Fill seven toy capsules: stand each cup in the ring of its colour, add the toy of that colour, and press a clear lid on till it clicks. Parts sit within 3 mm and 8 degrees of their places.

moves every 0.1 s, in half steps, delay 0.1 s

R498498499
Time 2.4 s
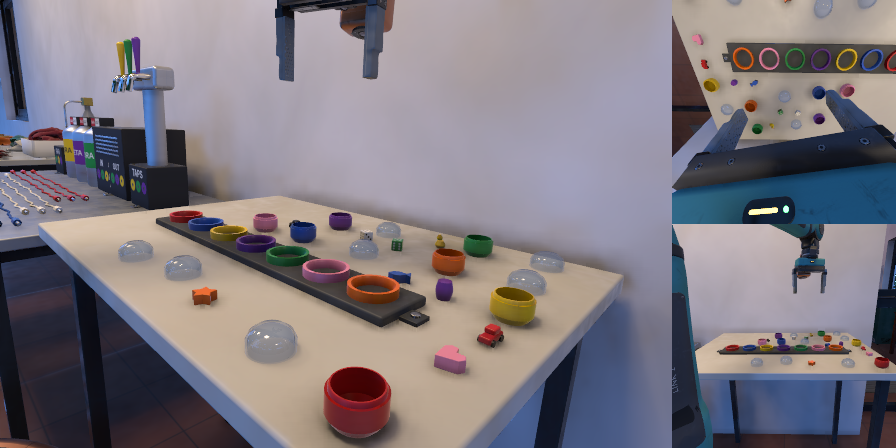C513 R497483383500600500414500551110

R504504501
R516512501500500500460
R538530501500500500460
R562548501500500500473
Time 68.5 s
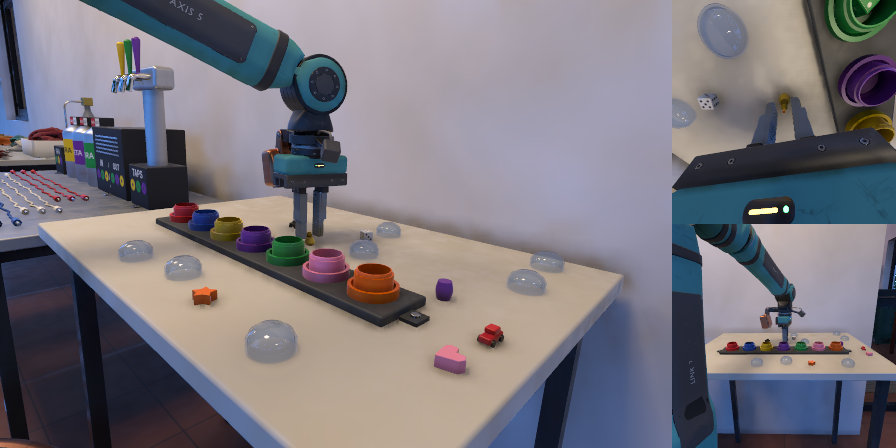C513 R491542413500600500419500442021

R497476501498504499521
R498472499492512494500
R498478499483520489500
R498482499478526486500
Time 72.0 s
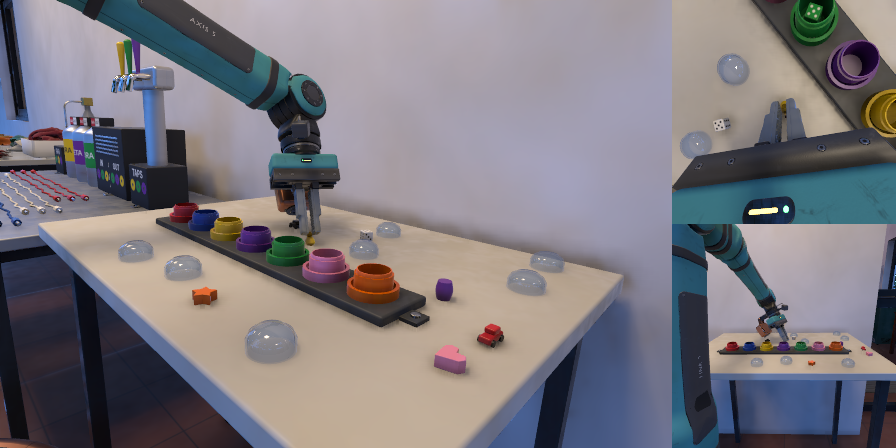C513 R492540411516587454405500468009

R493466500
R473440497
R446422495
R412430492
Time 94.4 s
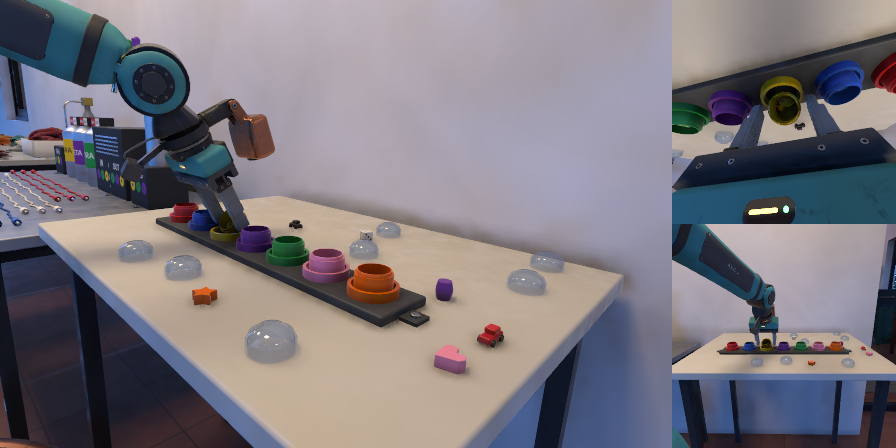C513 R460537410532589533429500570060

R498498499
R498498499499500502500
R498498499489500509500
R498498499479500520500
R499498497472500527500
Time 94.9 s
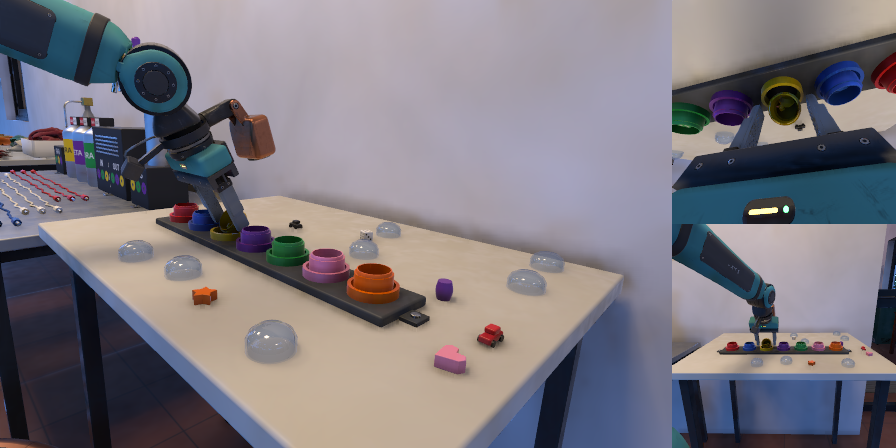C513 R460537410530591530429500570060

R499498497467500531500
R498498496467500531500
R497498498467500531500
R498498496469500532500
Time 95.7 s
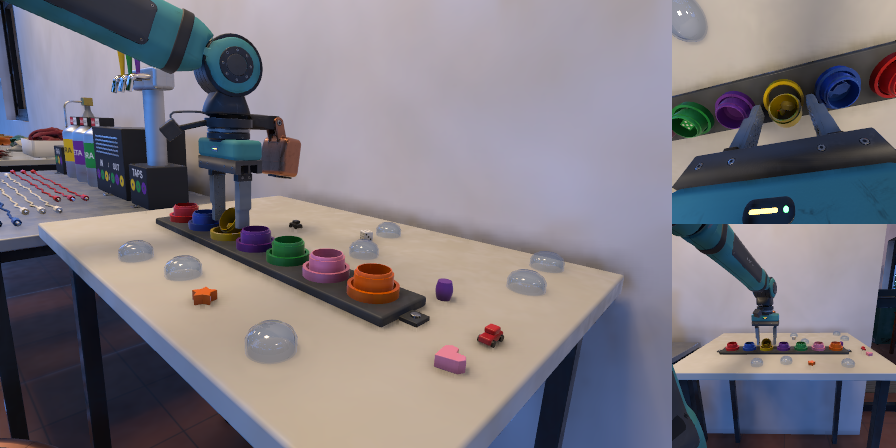C513 R460536410495600495429500570060

R497496498468500529500
R497496498478500522500
hold
hold
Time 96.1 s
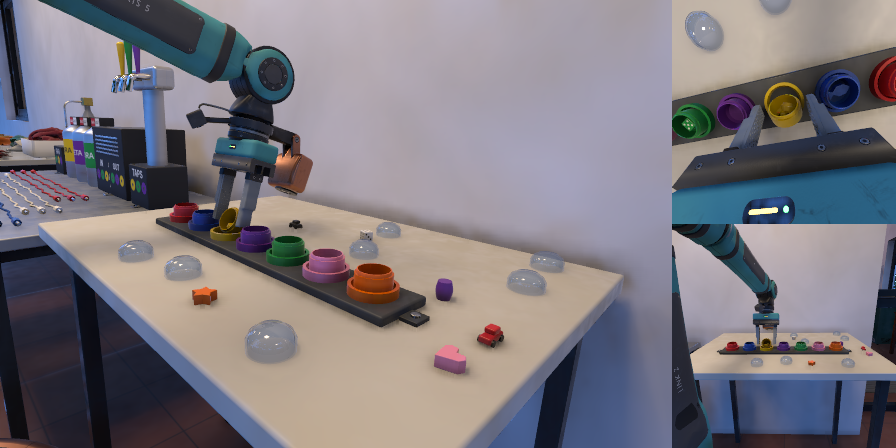C513 R460536410479596479429500570060

R498498499
hold
R500498500500500500480
R498498499
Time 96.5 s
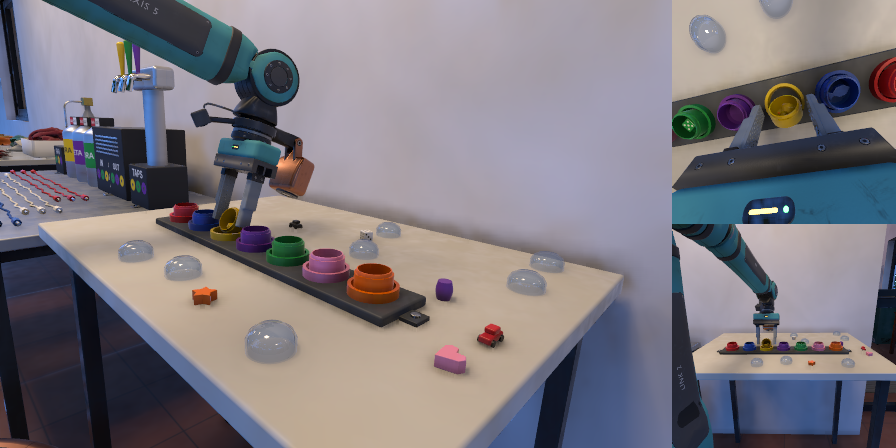C513 R460536410478595478429500570060

hold
hold
hold
R498498499500500500497
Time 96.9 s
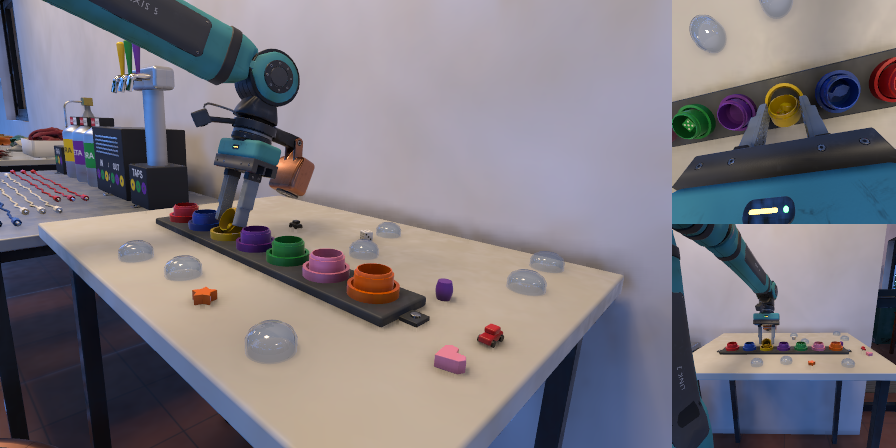C513 R460536410478595478429500570042

hold
hold
hold
hold
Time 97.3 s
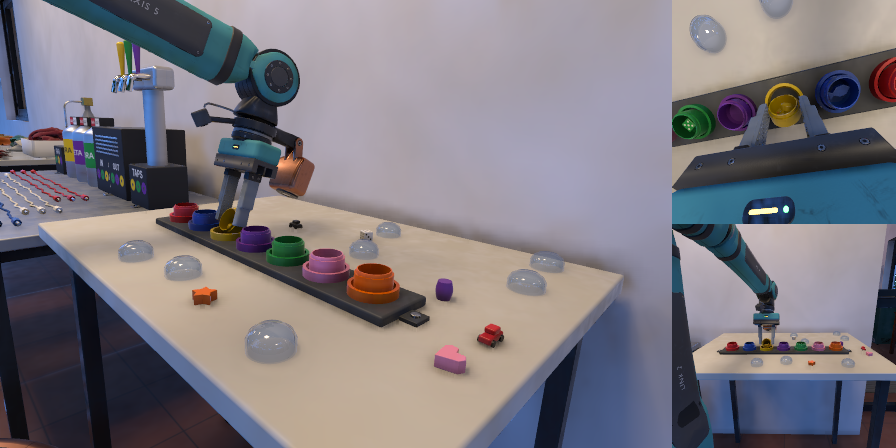C513 R460536410478595478429500570042

R498484499
R497468505
R493454532
R490452565
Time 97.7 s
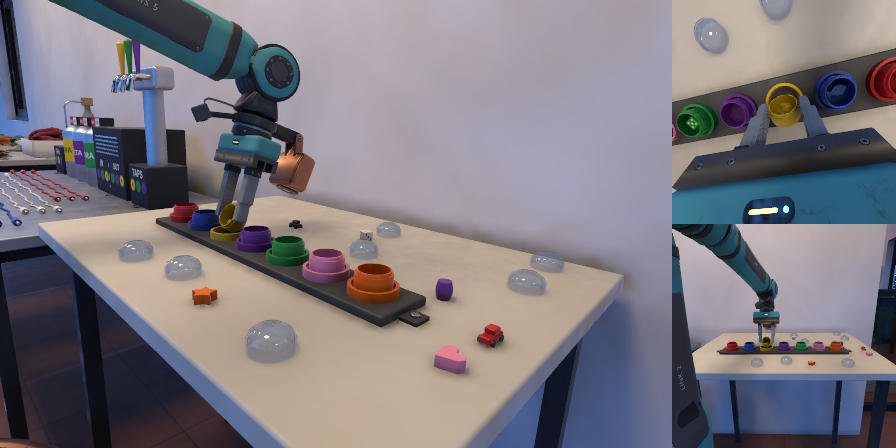C513 R459533411478595478429500570042

R487466599
R485480620
R484492631
R482496635
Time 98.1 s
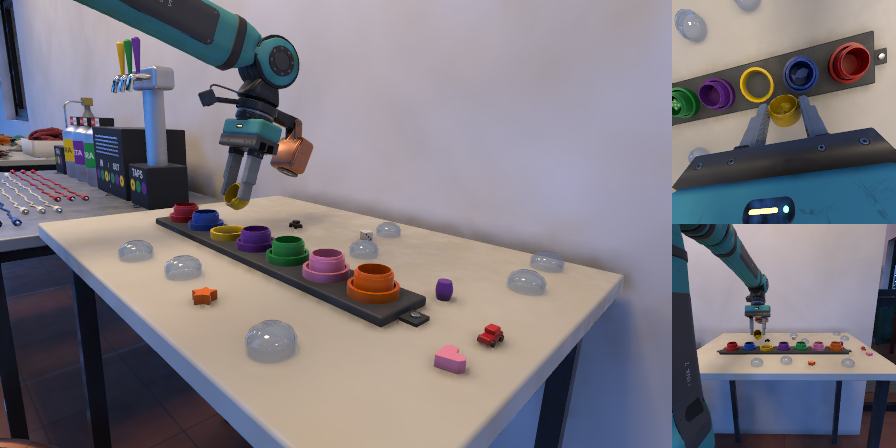C513 R458528429479595478429500570042

R481500636
R482500635
R484500636
R483500633
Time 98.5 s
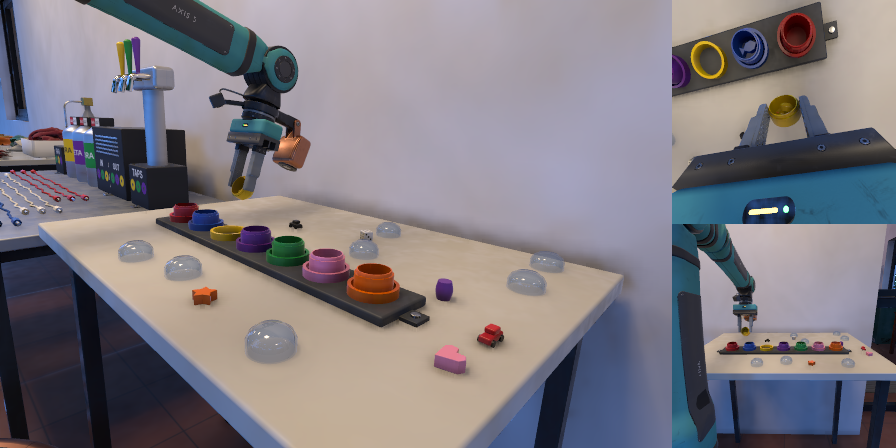C513 R455528449479595478429500570042

R484506621
R486514601
R491520568
R495524540503500499500
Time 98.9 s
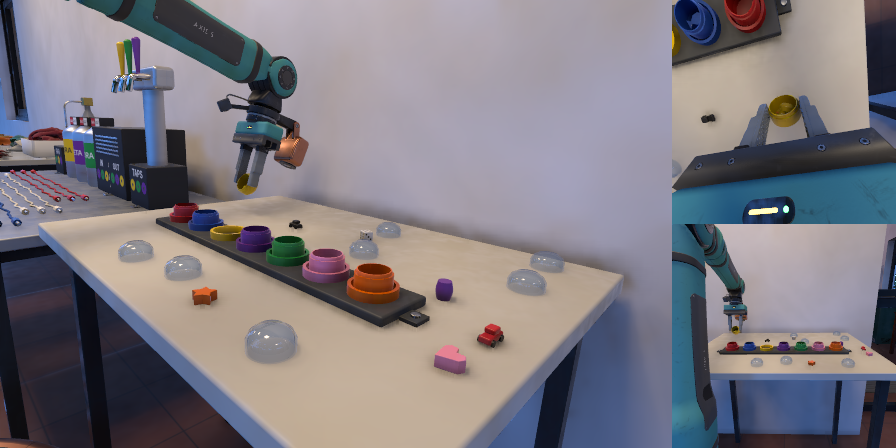C513 R453530469479595478429500570042

R497518515511500491500
R499512504521500480500
R498504499529500471500
R498502499534500467500
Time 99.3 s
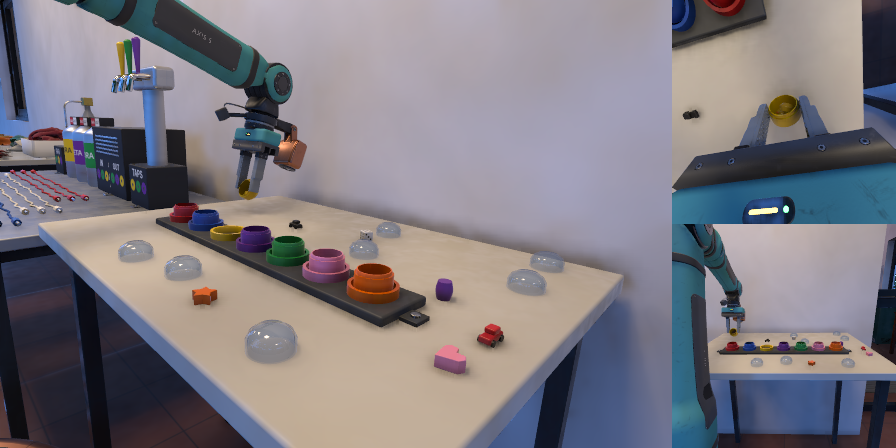C513 R453533472487598486429500570042

R500502500534500467500
R500502500534500467500
R500502500534500467500
R498504499534500467500
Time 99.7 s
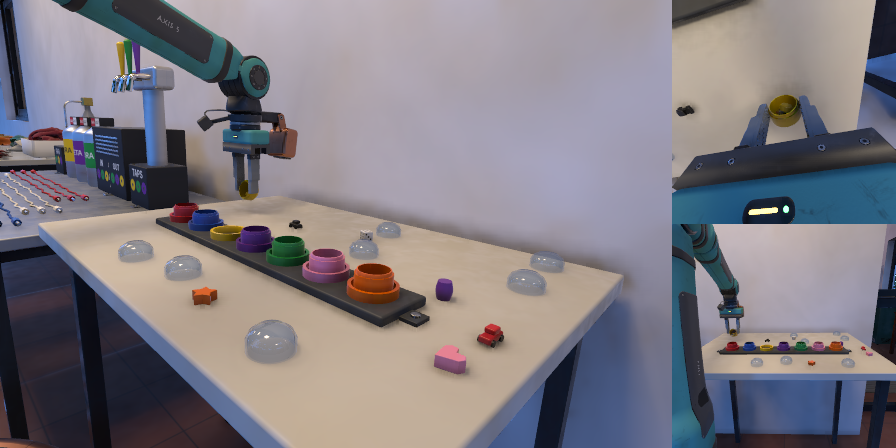C513 R453534472503600503429500570042

R498504499534500467500
R500502500533500469500
R500502500533500469500
R501502498531500468500
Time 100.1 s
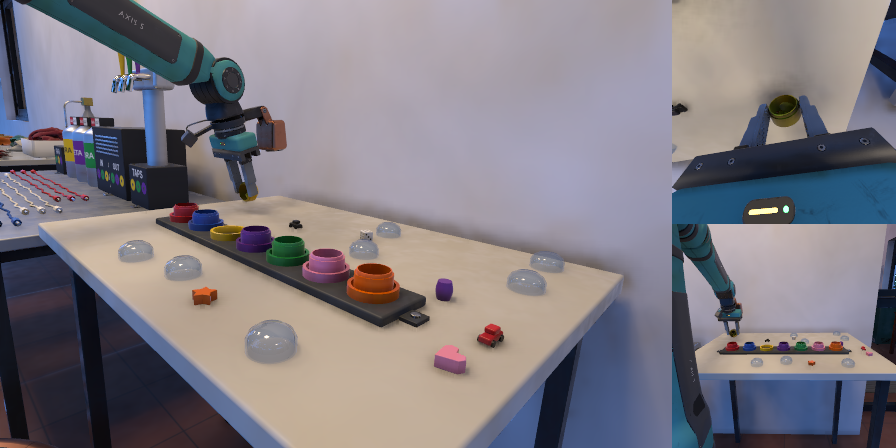C513 R453535473521595522429500570042

R498502499532500466500
R498502499532500466500
R500502500534500467500
R501502498533500469500
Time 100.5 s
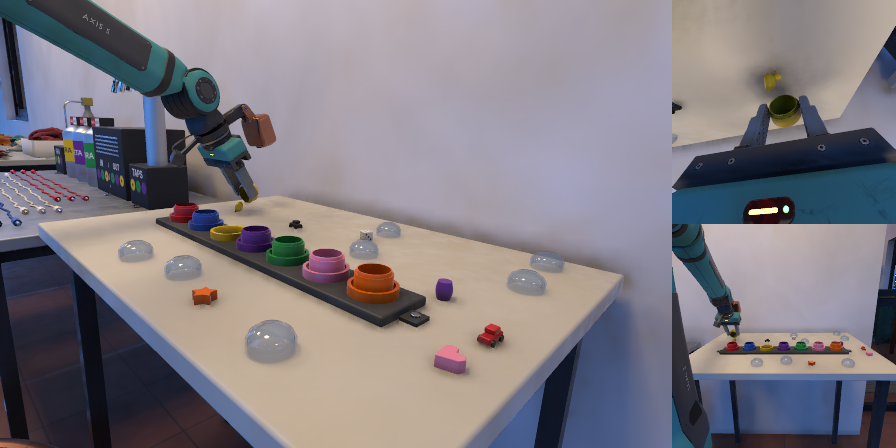C513 R453536473538584538429500570042

R501502498533500469500
R498502499530500470500
R496502499522500478500
R496500499512498489500
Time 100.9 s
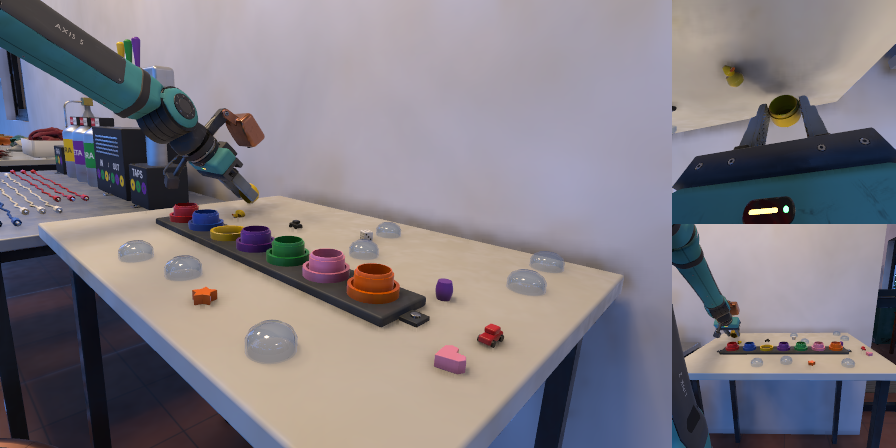C513 R453536473553566553429501571042

hold
hold
R501494498493502507500
R501492498484502516500
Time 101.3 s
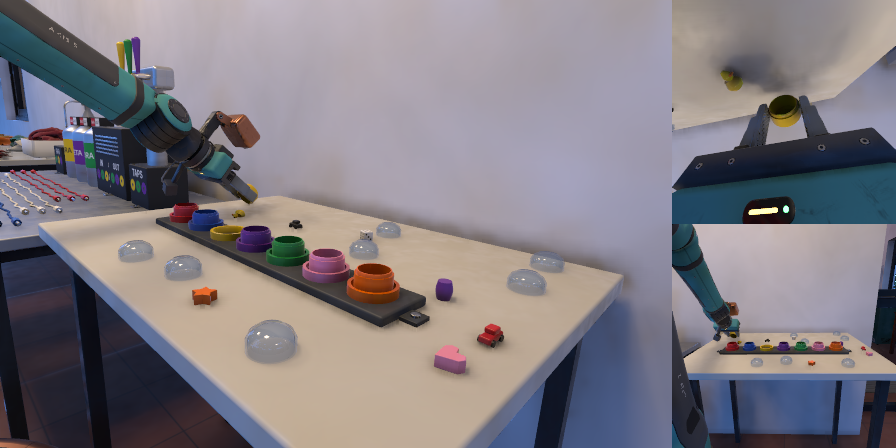C513 R453536473553565554429500570042

R498488499476500525500
R497490498470500530500
R496486499469498532500
R496486499466500533500
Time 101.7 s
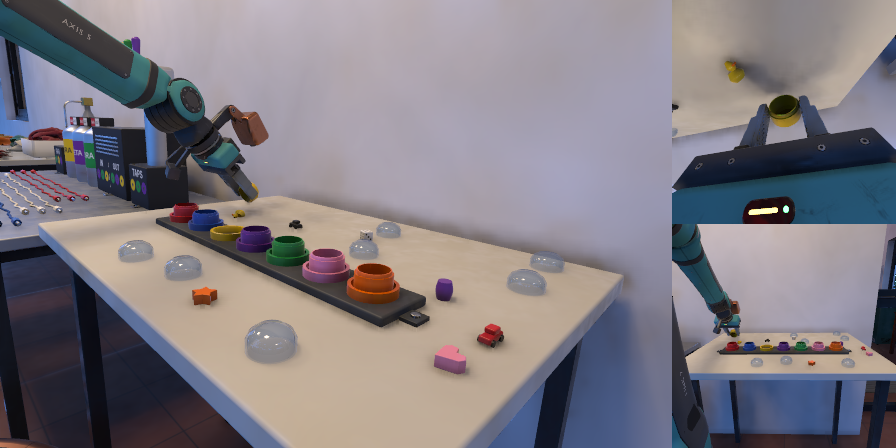C513 R453535472542580543429500571042

R497486498466500533500
R497486498466500533500
R497486498468500534500
R498486499468500534500
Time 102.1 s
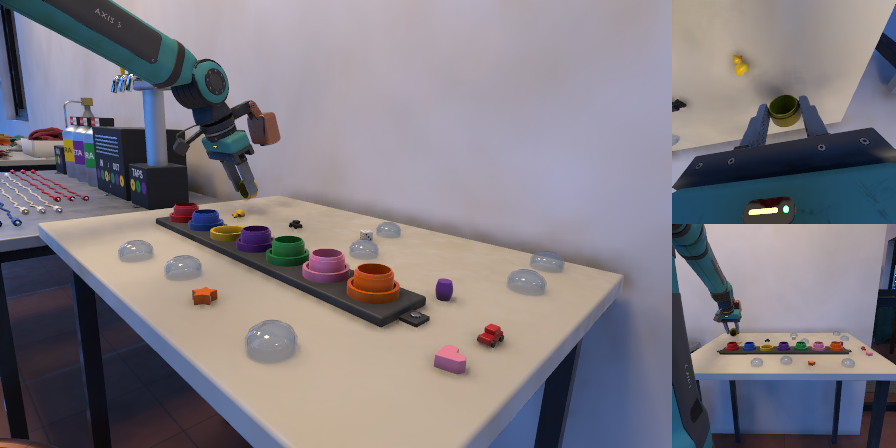C513 R453533472528592528429500570042

R498486499468500534500
R499486497466500533500
R499484497466500533500
R499486497466500533500
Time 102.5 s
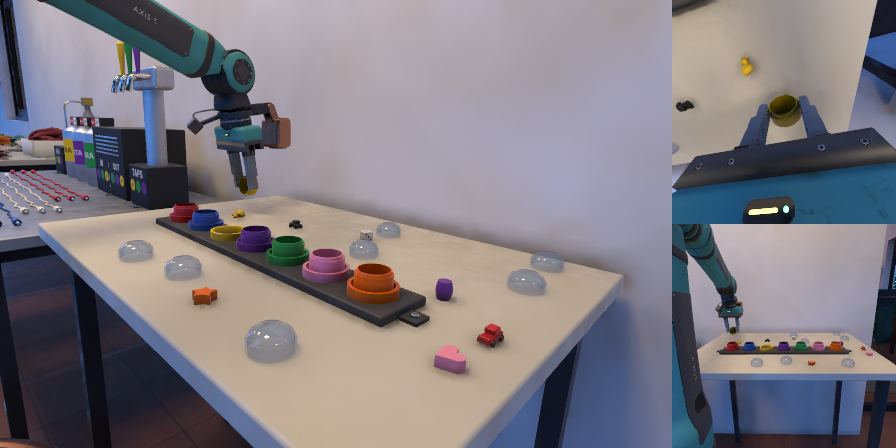C513 R453531472509599510429500570042

R498486499466500533500
R497486498466500533500
R497486498466500533500
R498486496466500533500
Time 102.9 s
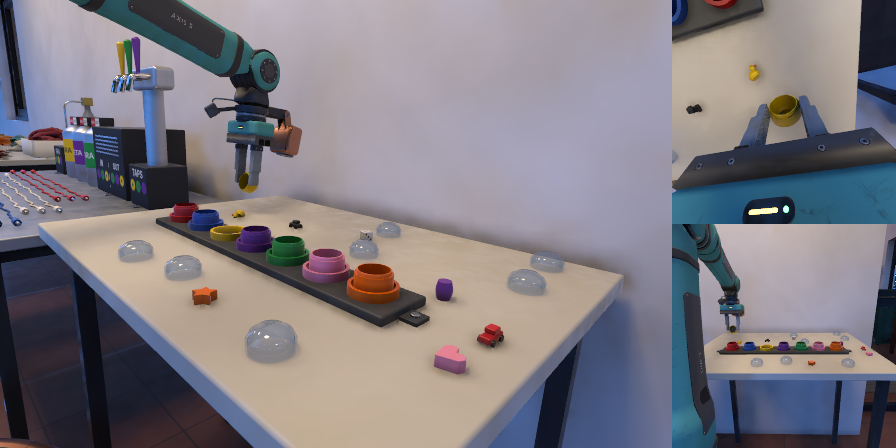C513 R452529472488599488429500570042

R498482492472500527500
R501476481483500518500
R502474453
R506480415
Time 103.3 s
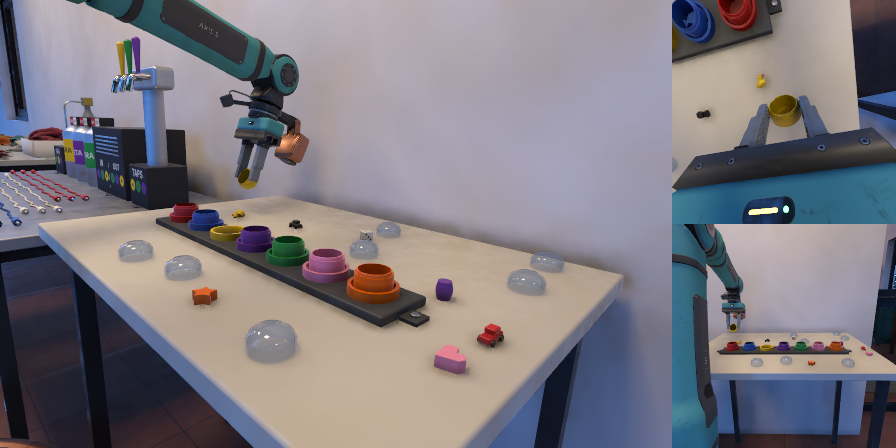C513 R453526470476594476429500570042

R509488386
R511494368
R511498361
R512498359
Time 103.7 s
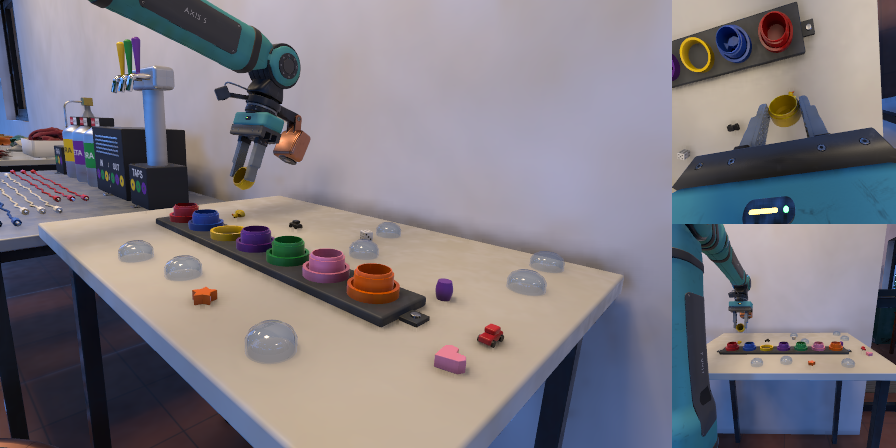C513 R455525449476594477429499570042

R513498357
R513498357
R511500361
R510504370
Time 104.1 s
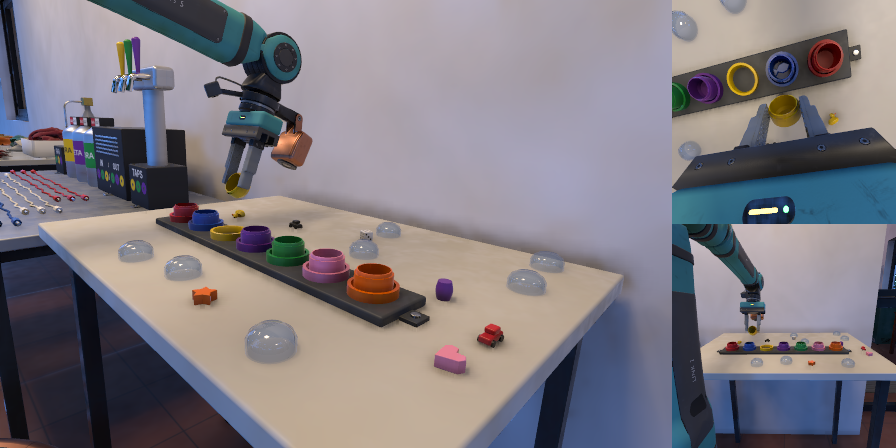C513 R457525426476594477429499570042

R507516389
R506534415
R503548445
R503552471
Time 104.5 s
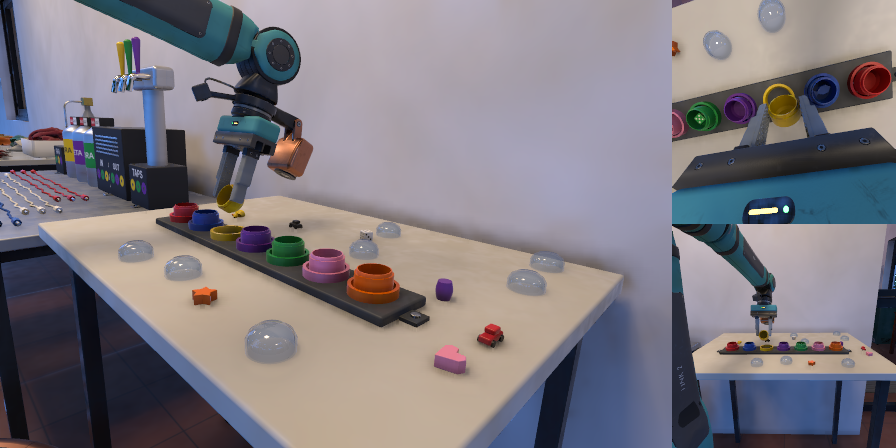C513 R458530410476594477429499570042

R501542488
hold
R498508499
hold
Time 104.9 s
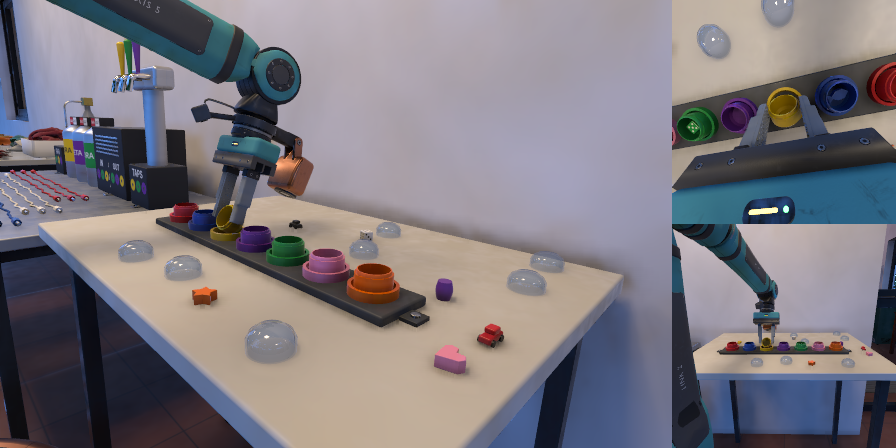C513 R459535409476594476429500570042

hold
R498504499
R498508499
R498508499
R498504499500500500520
